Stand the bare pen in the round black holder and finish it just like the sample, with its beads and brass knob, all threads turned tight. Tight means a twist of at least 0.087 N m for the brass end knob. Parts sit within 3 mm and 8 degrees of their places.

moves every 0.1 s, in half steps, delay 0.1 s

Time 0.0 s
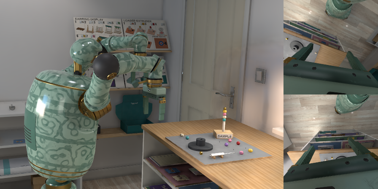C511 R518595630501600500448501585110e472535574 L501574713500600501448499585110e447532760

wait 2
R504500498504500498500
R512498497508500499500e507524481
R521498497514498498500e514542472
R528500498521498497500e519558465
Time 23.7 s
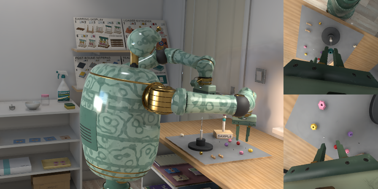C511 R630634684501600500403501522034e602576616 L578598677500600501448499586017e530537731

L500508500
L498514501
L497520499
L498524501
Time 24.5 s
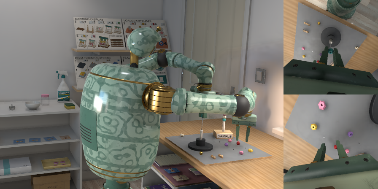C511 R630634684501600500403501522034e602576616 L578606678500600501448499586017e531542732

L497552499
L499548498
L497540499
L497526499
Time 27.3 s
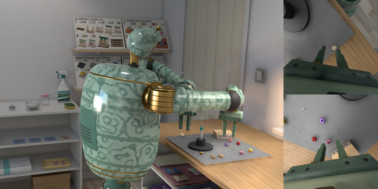C511 R618635703502600500410502543034e598575633 L561633717499600500422500562034e513555765

L491502509
hold
L499500498500498500500
L499500498
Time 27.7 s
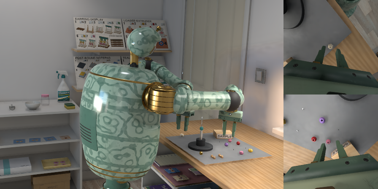C511 R618634703502600500409502542034e598575633 L559633719499600500421499561034e511556767

hold
R504498494 L500502500
R509498485 L500506500
R518500468 L499516498
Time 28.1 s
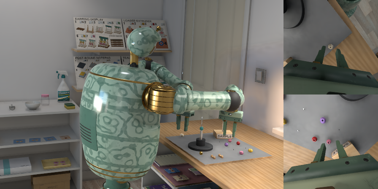C511 R619634702502600499409502542034e598575633 L559634719499600500420499560034e511556767

R530500449 L499524498502500499500
R538498439 L502528499
R540498433 L500528500
R533500443 L498522501
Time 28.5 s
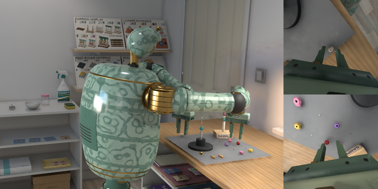C511 R625634691502600500409502542034e601575624 L560639719499600501420499560034e512559767

R524500461e507494468 L498514501
R512498477 L500506500
R504498489
R501498497
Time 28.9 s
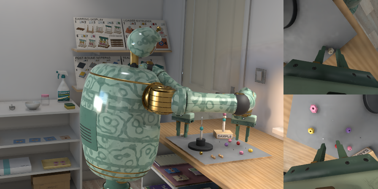C511 R630634684501600499409501542034e603575616 L559642719499600501420499560034e512561767

hold
L497500499500500500481
hold
L500500500
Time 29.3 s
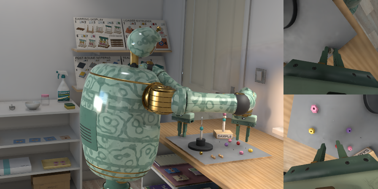C511 R630634684501600499409501542034e603575616 L559642719499600501420499560017e512561767

hold
L500494500500500500497
L497484499
L500468496
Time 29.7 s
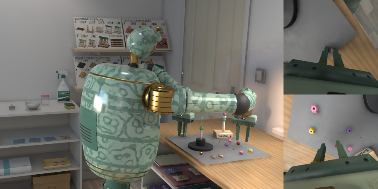C511 R630635684501600499409501542034e603575616 L560642719499600501420499560018e512561767

L505450487500504500500
L514436472500510500500
L521428453500516500500
L525424443500522500500
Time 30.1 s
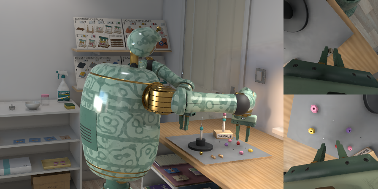C511 R630634684501600499409501542034e603575616 L561632716500600501422499563018e513555765

L528422437500524500500
L529422434500524500500
L529424434498524501500
L529426434498524501500
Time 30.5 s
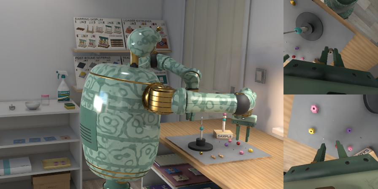C511 R630634684501600499409501542034e603575616 L567614701499600501436499577018e519545755

L529428434500524500500
L530440430500524500500
L532458426499522498500
L530478436499518498500
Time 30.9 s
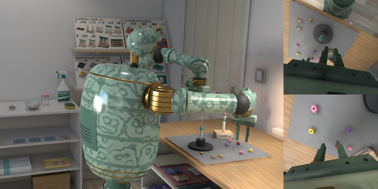C511 R630634684501600499409501542034e603575616 L574600686499600501450498587018e525538742

L522490453499514498500
L511498471
hold
L499500498500500500500
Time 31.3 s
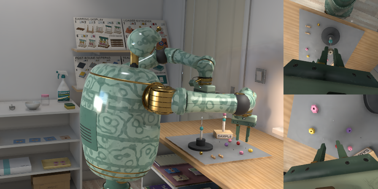C511 R630634684501600499409501542034e603575616 L578598677499600501457499590018e530537731

hold
hold
L498502501
L498508501
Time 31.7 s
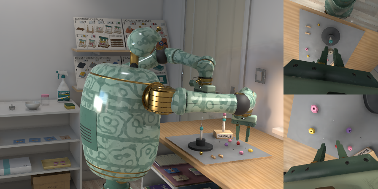C511 R630634684501600499409501542034e603575616 L578598677499600501457499591018e530537731

L497516499500502500500
L497522497
L497526499
L497532499
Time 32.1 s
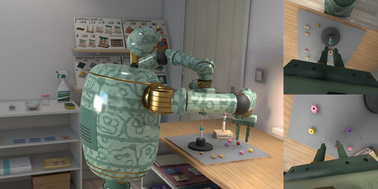C511 R630634684501600499409501542034e603575616 L577602677499600501458499591018e530539731

L498540501
L500546500
L500546500
L499540498
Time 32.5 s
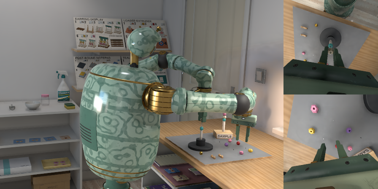C511 R630634684501600499409501542034e603575616 L578611677499600501458499591018e532543732

L497528499
L498516501
hold
hold
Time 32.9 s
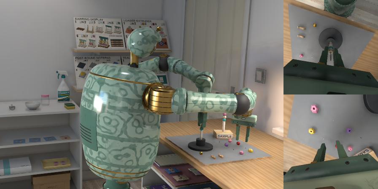C511 R630634684501600499409501542034e603575616 L577617677499600501458499591018e533547733

L499500498
hold
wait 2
L498500501500500500516
hold
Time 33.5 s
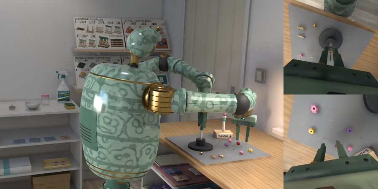C511 R630634684501600499409501542034e603575616 L578617677499600501458499591018e533547732

hold
hold
L505496502
L517494508
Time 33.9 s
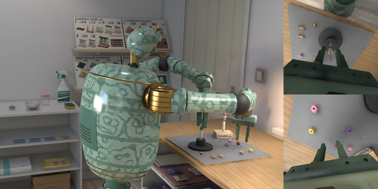C511 R630634684501600499409501542034e603575616 L577617678499600501458499591034e533547733

L531492515498498501500
L541490523495496502500
L534494526490492507500
L515502524485486511500
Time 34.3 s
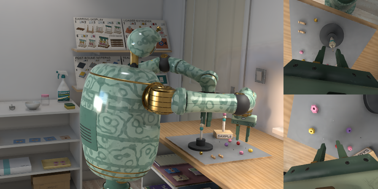C511 R630634684501600499409501542034e603575616 L582616680498600500458500591034e534548732

L496508520481482515500
L485510516475480518500
L482512515473478519500
L482510515473476519500
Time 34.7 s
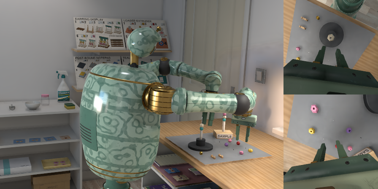C511 R630634684501600499409501542034e603575616 L584617685488598484446507584034e533553737

L481510515473476519500
L481510515473478519500
L482510515474478521500
L484510514474478521500
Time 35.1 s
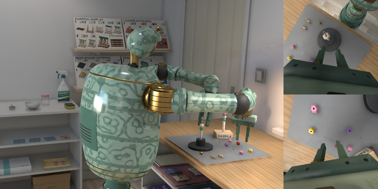C511 R630634684501600499409501542034e603575616 L581619688479590463431514571034e530562746

R496498506 L484508514473478519500
R490498516 L482508515473478519500
R479498531 L482508515473478519500
R469500547 L484510514473478519500
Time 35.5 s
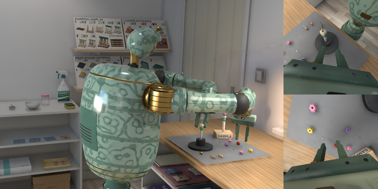C511 R629634685501600499409501542034e602575617 L578621691475580445420515558034e526570753

R461500559 L485508516475478518500
R457498566 L486508517474476521500
R462498557 L485506516474478521500
R473498538 L485506516473478519500
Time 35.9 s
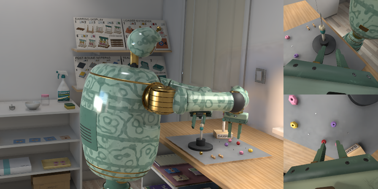C511 R622634697501600499409502542034e600575628 L575623695476561425408511538034e520580760

R487500519 L487506515475478518500
R493498508 L488508517475478518500
L491506515479482516500
R500498500 L493504510483486512500
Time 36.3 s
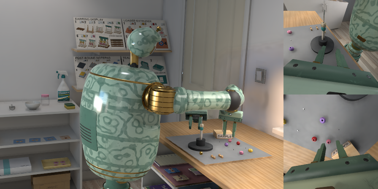C511 R618634703502600499409502542034e598575633 L572624698482543411402504521034e512588765

L495500504490492507500
hold
hold
hold
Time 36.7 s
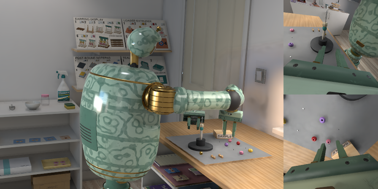C511 R618634703502600500409502542034e598575633 L571625700486534407401499515034e509592766

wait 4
R501504497
R503510497
R505518496499500498500
R506524495
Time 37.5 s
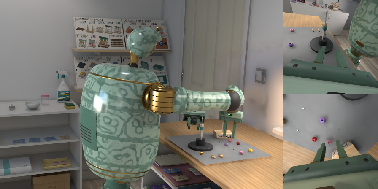C511 R619635703502600499409502542034e598575633 L571625700486535407401499515034e509592766

R505526496499500498500
R503524497
R500516500
R500510500
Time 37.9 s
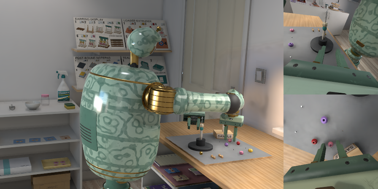C511 R620641702503600499409503542034e597578633 L571625700486535407401499515034e509592766

hold
hold
R499498498500500500481
hold
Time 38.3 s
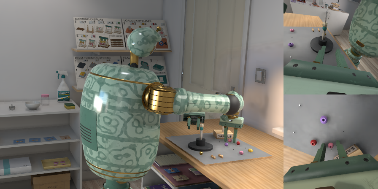C511 R620642702503600499409503542034e597579633 L571625700486535407401499515034e509592766

hold
R500498500500500500497
hold
R498490501
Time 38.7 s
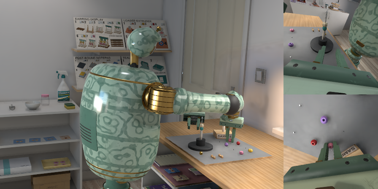C511 R620642702503600499409503542016e597579633 L571625700486535407401499515034e509592766

R497478499500500500496
R490458493500500500508
R479440488
R463428477
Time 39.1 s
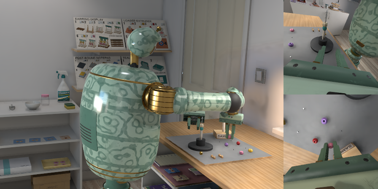C511 R619638702503600499410503542016e598576632 L571625700486535407401499515034e509592766

R448424469
R439420462
R433420460
R433420458
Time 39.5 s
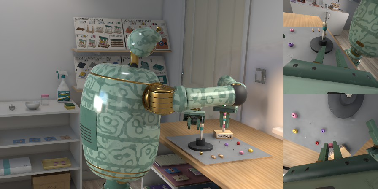C511 R608620695504600500410503543016e601566623 L571625700486535407401499515034e509592766

R433422458498498501500
R433424458
R430430457
R426446457
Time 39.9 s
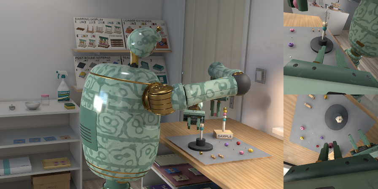C511 R594604686504600500409504542016e601554615 L571625700486534407401499515034e509592766

R427466456
R441484463
R460494474
R479498488 L499500498
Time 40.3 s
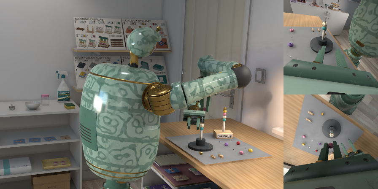C511 R581598678504600500409503542016e599545609 L571625700486535407401499515034e509592766

R492500497498500501500
R497500499
hold
hold
hold
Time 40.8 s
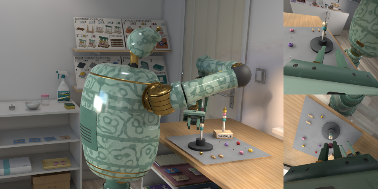C511 R579598677503600499409503542016e599544608 L571625699486535407401499515034e509592766

R500502500
R500506500
R498514501
R498520501501502502500
R498524501
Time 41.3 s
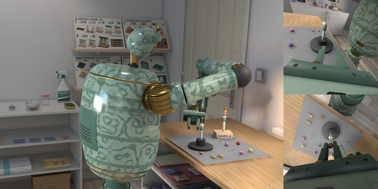C511 R579600678503600499409503542016e599545609 L571625700486535407401499515034e509592766

R499526498
R499532498
R500536500
R500536500
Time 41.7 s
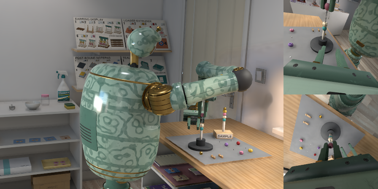C511 R579605678502600499410502543016e601549609 L571625700486535407401499515034e509592766

R499534498
R499522498
R498512501
R498504501
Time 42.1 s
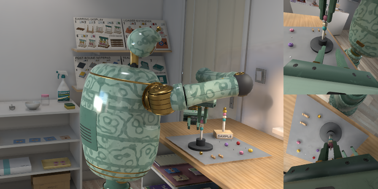C511 R579613678502600499410502543016e602553609 L571625700486535407401499515034e509592766

hold
hold
hold
hold
R499498498
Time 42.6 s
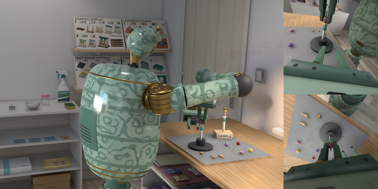C511 R579613678502600499410502543016e602554609 L571625700486535407401499515034e509592766

hold
hold
hold
R500498500500500500518
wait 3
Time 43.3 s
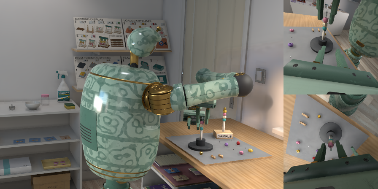C511 R579613678502600499410502543034e602554609 L571625700486535407401499515034e509592766

R501498506
R505496515
R517494527
R531494539500502500500
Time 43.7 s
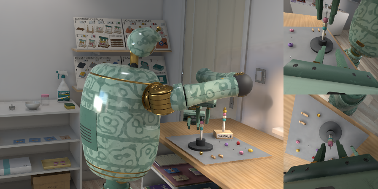C511 R580613679502600499410502543034e602554610 L571625699486535407401499515034e509592766

R549502530500508500500
R565516508500514500500
R581528485502520499500
R590534470501522497500 L499498498
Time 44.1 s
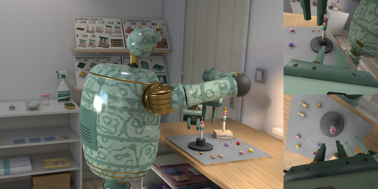C511 R590614685502600498412502548034e602555613 L571625700486535407401499515034e509592766

R592538465501524497500
R594540464502524499500
R593542462502524499500
R593542462499524498500
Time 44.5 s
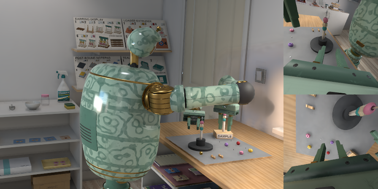C511 R607620679502600499420502560034e603562605 L571625700486535407401499515034e509592766

R591538463499522498500
R590536466501522497500
R575532471501520497500
R552522479501514497500
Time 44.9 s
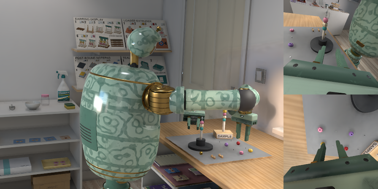C511 R629630670502600499433502574034e604568602 L571625700486535407401499515034e509592766

R528512489501508497500
R511504495
R502500499500500500500
hold
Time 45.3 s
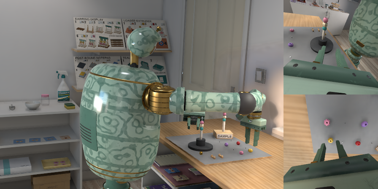C511 R636633666503600499438502579034e604570601 L571625700486535407401499515034e509592766

R498498501
R498500501
R497506499
R497516499500498500500
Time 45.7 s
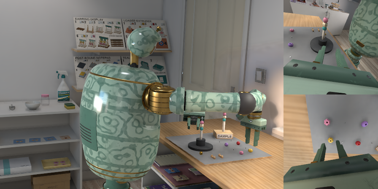C511 R636633667502600499438502579034e604571602 L571625700486535407401499515034e509592766

R497524499
R497528499500498500500
R497528499
R499520498
